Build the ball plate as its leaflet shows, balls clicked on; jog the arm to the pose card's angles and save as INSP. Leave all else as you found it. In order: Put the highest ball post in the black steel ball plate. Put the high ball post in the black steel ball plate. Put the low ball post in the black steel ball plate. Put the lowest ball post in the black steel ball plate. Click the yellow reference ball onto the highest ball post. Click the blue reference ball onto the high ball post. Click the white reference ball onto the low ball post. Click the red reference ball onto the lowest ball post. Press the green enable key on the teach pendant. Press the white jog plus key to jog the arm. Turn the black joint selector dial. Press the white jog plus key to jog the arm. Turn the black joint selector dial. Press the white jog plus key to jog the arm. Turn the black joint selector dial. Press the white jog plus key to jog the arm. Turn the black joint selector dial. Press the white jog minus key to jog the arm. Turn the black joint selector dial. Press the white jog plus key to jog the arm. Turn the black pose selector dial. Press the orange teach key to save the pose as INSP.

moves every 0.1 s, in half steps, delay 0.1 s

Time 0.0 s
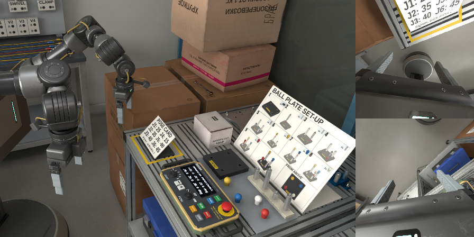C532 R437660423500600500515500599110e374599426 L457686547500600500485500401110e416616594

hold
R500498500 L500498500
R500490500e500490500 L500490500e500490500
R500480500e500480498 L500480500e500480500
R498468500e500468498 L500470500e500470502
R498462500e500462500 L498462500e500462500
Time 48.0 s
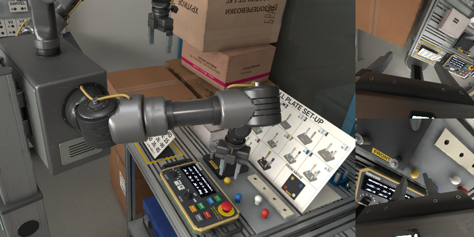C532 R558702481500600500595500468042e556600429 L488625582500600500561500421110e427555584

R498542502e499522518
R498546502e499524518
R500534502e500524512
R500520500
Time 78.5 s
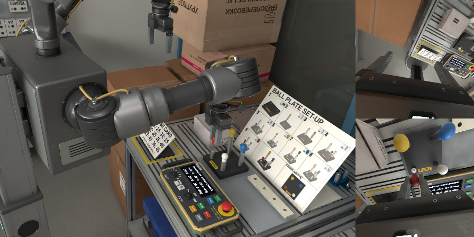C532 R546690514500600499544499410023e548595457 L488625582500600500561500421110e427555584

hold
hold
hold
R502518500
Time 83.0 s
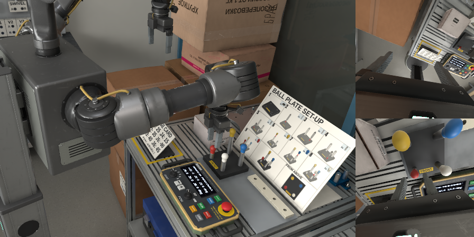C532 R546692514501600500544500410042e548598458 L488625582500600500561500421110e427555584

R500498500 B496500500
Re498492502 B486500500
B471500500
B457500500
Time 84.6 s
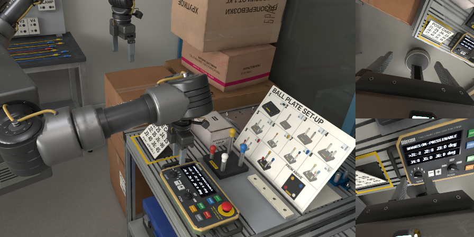C532 R513692488500600500543500410042e513597431 L455625556500600500561500421110e393555558

R519494479
R544494460
R564498442
R571504433500500500460
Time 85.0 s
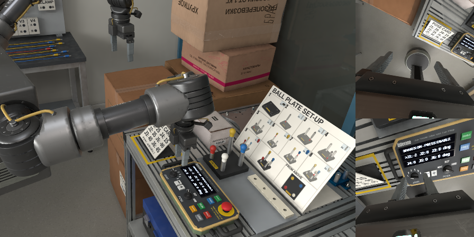C532 R516691484501600500543500410042e515597428 L454625556500600500561500421110e393555558

R573508429500500500460
R573512429500500500460
R573514431500500500465
R573518433
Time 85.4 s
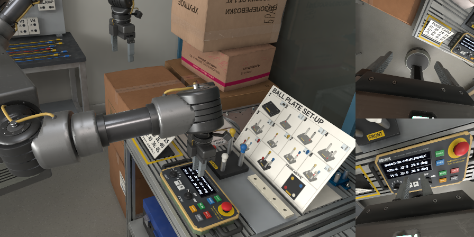C532 R531692470500600500544500410020e519598415 L455625555500600500561500421110e393555558

R564520440e507506462
R552520450
R531510471
hold
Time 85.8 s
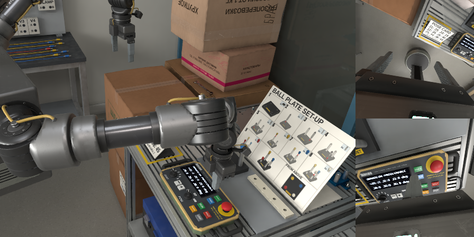C532 R544696457500600500543500410000e521600407 L455625555500600500561500421110e393555558

hold
hold
hold
R502522500
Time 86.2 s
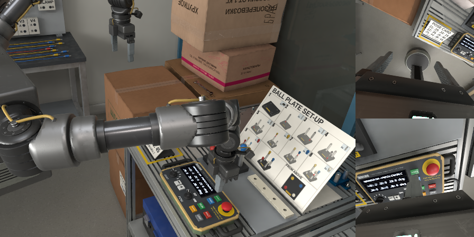C532 R545697456500600500543500410000e521600406 L455625556500600500561500421110e393555558

R502544502
R502546502
R502530502
R500518500
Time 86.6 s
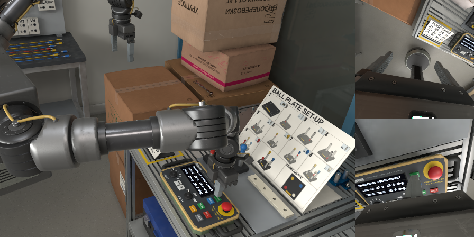C532 R546703456500600500543500410000e521604408 L455625555500600500561500421110e393555558

R498514500
R500510500
R500506500
R500506500
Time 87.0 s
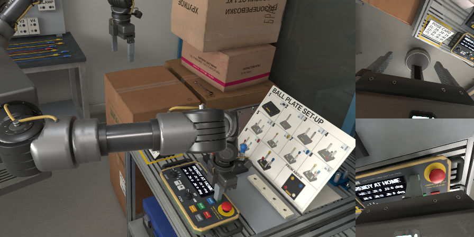C532 R546706456500600500543500410000e521606408 L454625555500600500561500421110e393555558

R500508500
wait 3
R500488500
R494470502
R461460514502500500500
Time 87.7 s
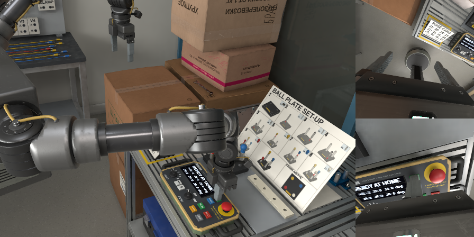C532 R546706456500600500543500410000e521606408 L454625555500600500561500421110e393555558

R421464527
R401476534
R398492536e495488524
R400506538
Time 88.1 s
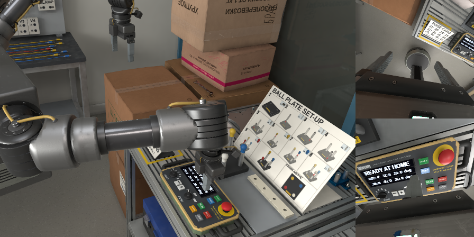C532 R533699461501600501544501410000e521602407 L454625555500600500561500421110e393555558

R409516534
R439526522
R476530507
R498522500
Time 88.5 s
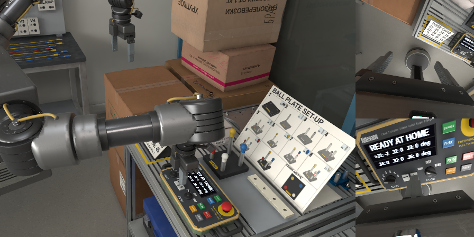C532 R515702467501600500544500410000e520603414 L455625556500600500561500421110e393555558

hold
hold
hold
hold
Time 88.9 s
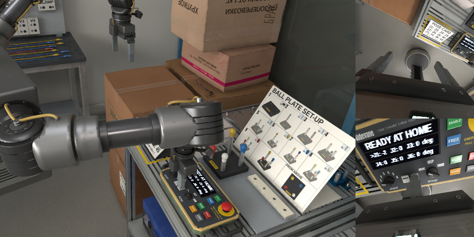C532 R515705467500600501543500410000e520605414 L455625555500600500561500421110e393555558

R500500500
R500504500
R500510500
R500512500
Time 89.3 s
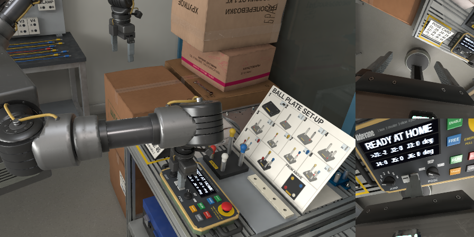C532 R515705467500600501543501410000e520605414 L455625555500600500561500421110e393555558

R500508500
R500506500
R500506500
hold
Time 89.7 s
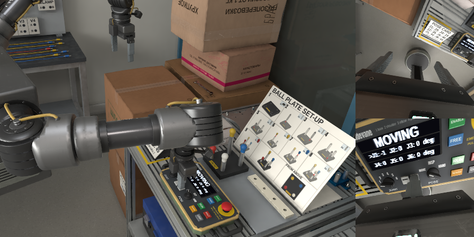C532 R515706467500600501543500410000e520606414 L454625555500600500561500421110e393555558

R500506500
hold
hold
hold
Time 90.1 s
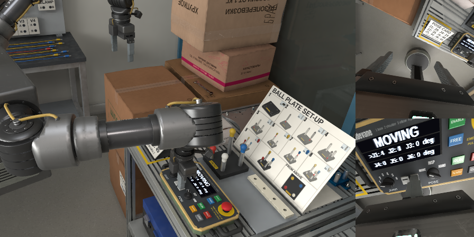C532 R515706467500600501543500410000e520606414 L454625555500600500561500421110e393555558

hold
hold
hold
hold
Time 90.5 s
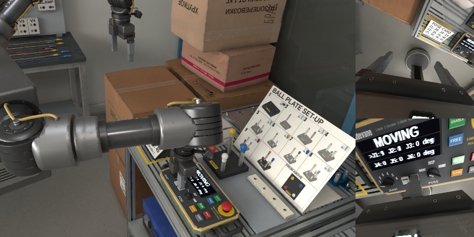C532 R515706467500600501543500410000e520606415 L454625555500600500561500421110e393555558

hold
hold
hold
hold
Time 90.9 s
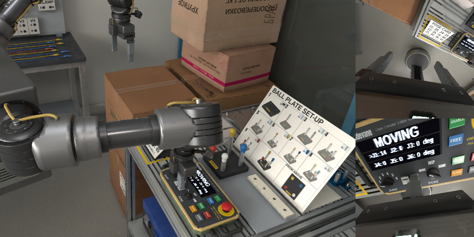C532 R515706467500600501543500410000e520606415 L454625555500600500561500421110e393555558

hold
hold
hold
R500504500
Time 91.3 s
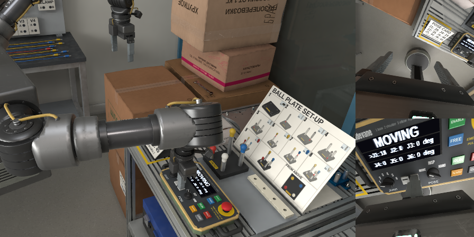C532 R515706467500600501543500410000e520606415 L454625555500600500561500421110e393555558

R500502500
R500496500
R500490500
R500490500
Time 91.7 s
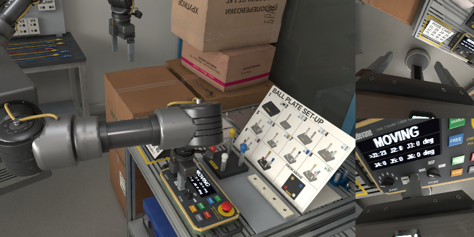C532 R515706467500600500544500410000e520606414 L455625555500600500561500421110e393555558

R500494500
hold
hold
hold
R498480504500484500500
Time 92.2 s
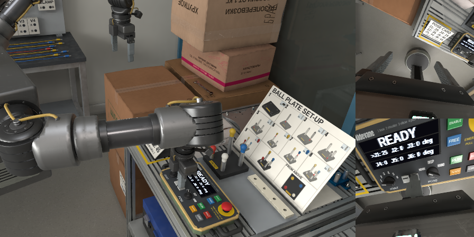C532 R515705467500600501544501410000e520605414 L455625555500600500561500421110e393555558

R494464512500470500540
R485470535500464500500
R474486555498466500500
R469496571498478500500
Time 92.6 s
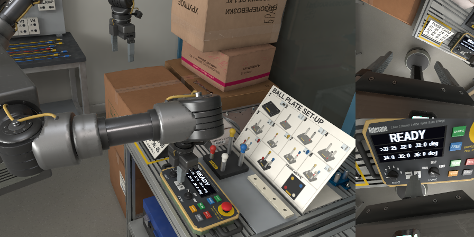C532 R515700469500600501555501417000e519601417 L455625555500600500561500421110e393555558

R469502573
R478516549e482510549
R491530518e493516522
R500534498e498520508
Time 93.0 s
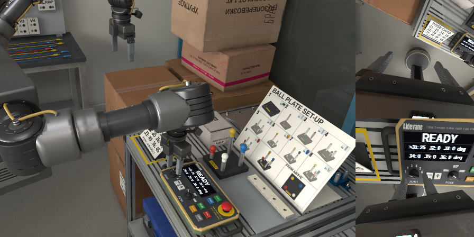C532 R509700483500600500566500425040e515602430 L455625556500600500561500421110e393555558

R502528496
R500516500
hold
hold
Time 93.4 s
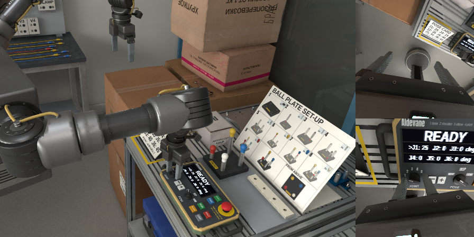C532 R508706483500600500565500424040e514606431 L455625555500600500561500421110e393555558

R500500500500500500480
hold
hold
hold
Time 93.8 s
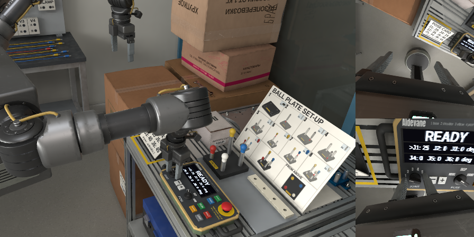C532 R508706484500600500565500424040e514606431 L454625555500600500561500421110e393555558

hold
hold
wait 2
R500500500500528500500
R500500500500558500500
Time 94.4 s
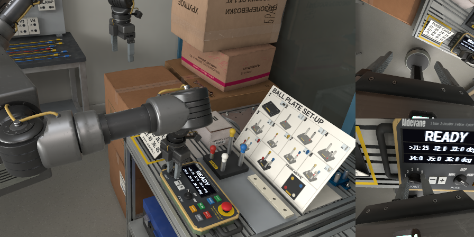C532 R508706484500600500565500424029e514606431 L455625555500600500561500421110e393555558

R500500500500572500500
R500500500500568500500
R500500500500544500500
R500500500500518500514
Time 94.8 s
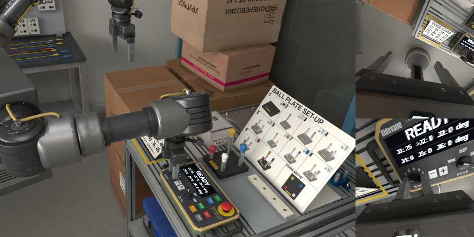C532 R508706484500600500527500404029e515609430 L455625555500600500561500421110e393555558

R500500500500504500511
hold
hold
R498494500
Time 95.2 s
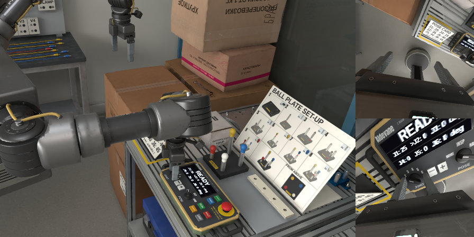C532 R508706484500600500519500402040e515610430 L455625556500600500561500421110e393555558

R498472500
R502454494500496500500
R513462467500484500500
R526482439500472500460e520470439
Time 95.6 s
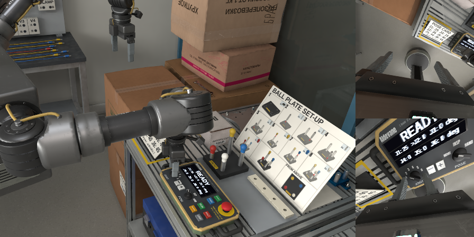C532 R508703484500600500519500402040e515606429 L455625556500600500561500421110e393555558

R533500421500466500500
R533510425500466500500
R522524453500478500500
R509532482
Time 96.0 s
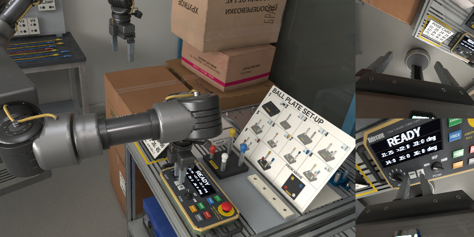C532 R514700470500600500540500409019e519603416 L455625555500600500561500421110e393555558

R500524500
hold
R500500500
hold
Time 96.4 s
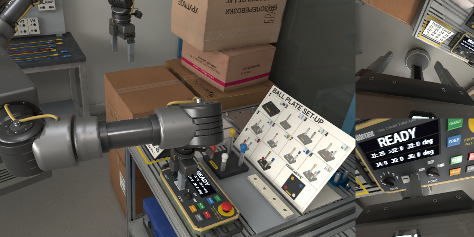C532 R515705467500600500544500410000e520606414 L455625556500600500561500421110e393555558

hold
hold
R500506500
R500510500
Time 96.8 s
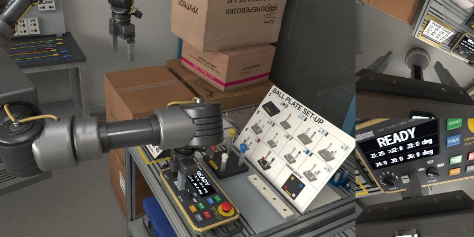C532 R515705467500600500544500410000e520606414 L455625555500600500561500421110e393555558

R498510500
R498508500
hold
R500506500
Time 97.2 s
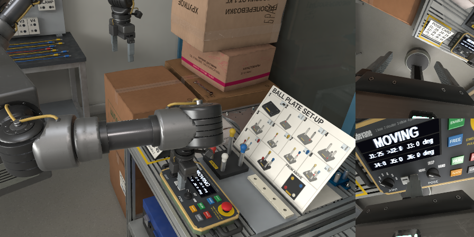C532 R515706467500600500544500410000e520607414 L455625555500600500561500421110e393555558

hold
hold
hold
hold
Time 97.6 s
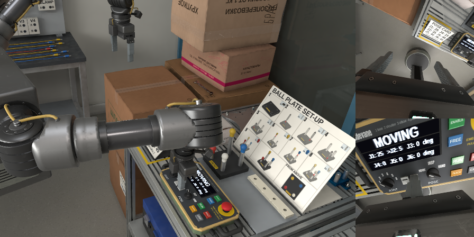C532 R515706467500600500544500410000e520607415 L454625555500600500561500421110e393555558

hold
hold
hold
hold
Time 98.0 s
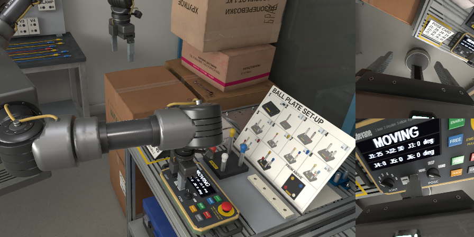C532 R515706467500600500544500410000e520607415 L454625555500600500561500421110e393555558

hold
hold
hold
hold
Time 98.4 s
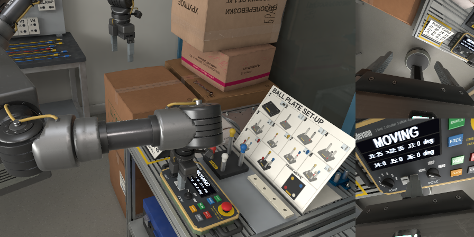C532 R515706467500600500544500410000e520607415 L454625555500600500561500421110e393555558

hold
hold
hold
hold
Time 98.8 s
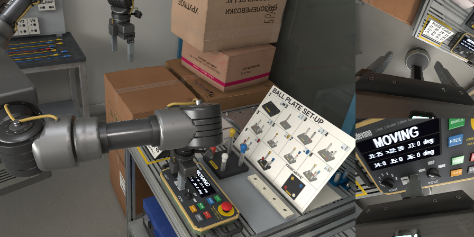C532 R515706467500600500544500410000e520607415 L454625555500600500561500421110e393555558

hold
hold
hold
hold
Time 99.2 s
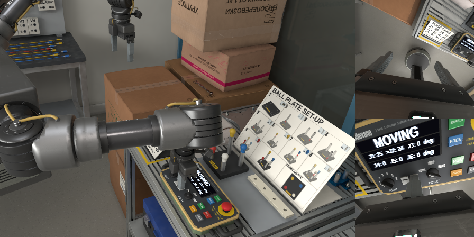C532 R515706467500600500544500410000e520607415 L454625555500600500561500421110e393555558

hold
hold
hold
R500504500
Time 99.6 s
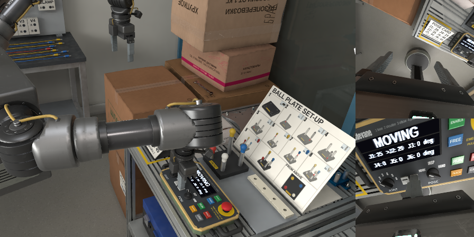C532 R515706467500600500544500410000e520607415 L454625555500600500561500421110e393555558

R500496500
R500488500
hold
R498494500
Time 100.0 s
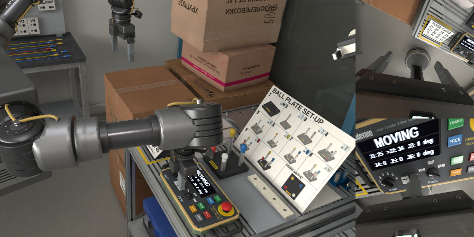C532 R515705467500600500544500410000e520606414 L455625556500600500561500421110e393555558

hold
hold
hold
R498482506500484500500
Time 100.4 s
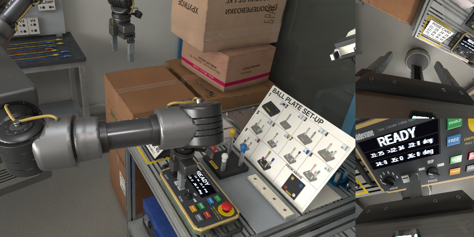C532 R515705467500600500544500410000e520606414 L455625555500600500561500421110e393555558

R495466514500470500540
R485468535500464500500
R474484555500466500500
R469496571500478500500
